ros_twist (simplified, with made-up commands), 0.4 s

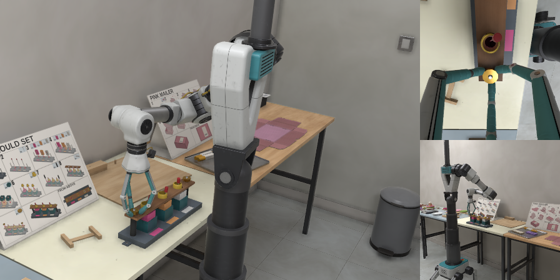R 315 -8 905, 0 0 -100, -79 61 0, 23, tips 0 -17 199, 17 7 199, -14 12 199. Base. Camera -386 1265 1705, 32 -88 -35, -92 -38 9

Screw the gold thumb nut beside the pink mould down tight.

twist: {linear: {x: 0.000, y: -0.001, z: 0.000}, angular: {x: 0.00, y: 0.01, z: -1.84}}
gripper: {position: 0.007}
thumb: {thumb_x: 0.000, thumb_y: 0.000, thumb_z: 0.000}
index: {index_x: -0.004, index_y: 0.014, index_z: 0.000}
middle: {middle_x: -0.005, middle_y: -0.011, middle_z: -0.001}
cmd_vel: {linear: {x: 0.000, y: 0.000}, angular: {z: 0.000}}
